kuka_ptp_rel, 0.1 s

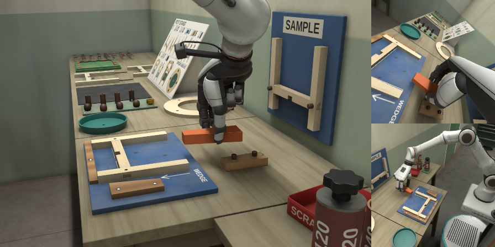R joints -11 38 85 28 64 -119, 655 258 67, 1 0 -100, 8 100 1, 33, tips 21 38 176, 33 92 178, 9 92 178, -15 61 80, -31 59 72. Torso joints 501. Base. Camera 394 -496 362, 23 91 -33, 97 -26 -2

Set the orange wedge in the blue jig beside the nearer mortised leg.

PTP_REL {A1 1.86, A2 -2.08, A3 3.43, A4 -0.27, A5 0.98, A6 -3.61}
GRIP(18.4)
